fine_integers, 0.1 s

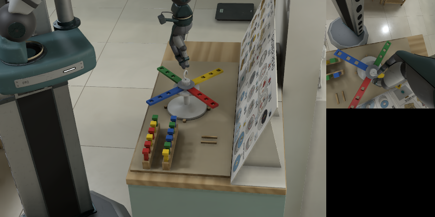R 184 476 187, 60 -1 -80, -80 2 -60, 6, tips 16 32 124, 16 62 126, 7 44 74. Base. Camera 1473 -173 1061, -74 32 -59, 44 90 -6
18390,47565,18670,-18276,18774,-6272,585,1554,3205,12448,1556,6185,12575,661,4397,7442,0,0,0

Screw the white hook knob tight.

18371,47386,18253,-21254,14346,-4790,568,1600,3222,12469,1554,6176,12576,659,4390,7445,-2,1,0
